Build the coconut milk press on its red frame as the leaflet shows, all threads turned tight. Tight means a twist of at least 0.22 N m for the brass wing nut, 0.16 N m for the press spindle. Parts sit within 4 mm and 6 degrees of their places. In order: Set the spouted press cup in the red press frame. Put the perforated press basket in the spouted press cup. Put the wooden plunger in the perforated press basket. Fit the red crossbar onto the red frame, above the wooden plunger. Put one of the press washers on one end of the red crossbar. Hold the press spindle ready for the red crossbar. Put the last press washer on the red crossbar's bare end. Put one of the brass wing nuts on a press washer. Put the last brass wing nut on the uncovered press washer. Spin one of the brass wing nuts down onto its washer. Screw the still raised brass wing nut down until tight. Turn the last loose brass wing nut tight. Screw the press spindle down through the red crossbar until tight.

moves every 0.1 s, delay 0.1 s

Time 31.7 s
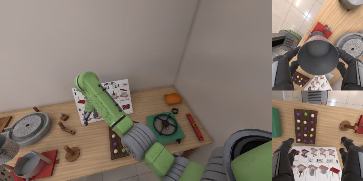C543 R449640344500600500406500466126t518428647i518572646m482573647r482428647e503603294 L343636301500600500426501567088t519553648i518450647m482450647r482552647e404595259

R502499499
hold
L503497499
hold
hold
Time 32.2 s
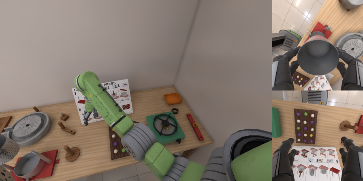C543 R449640344500600500406500466126t518428647i518572646m482573647r482428647e503603294 L344636301500600500426501567088t519553648i518450647m482450647r482552647e405595259

hold
L502510498
L503524497e502517498
L503533497500500501500e503522498
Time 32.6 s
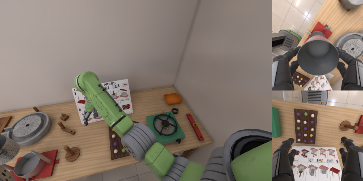C543 R449640344500600500406500466126t518428647i518572646m482573647r482428647e503603294 L344638301500600500426500567088t519553648i518450647m482450647r482552647e405596259

L502535499e503522498
L502537500
L502538499
L502539499
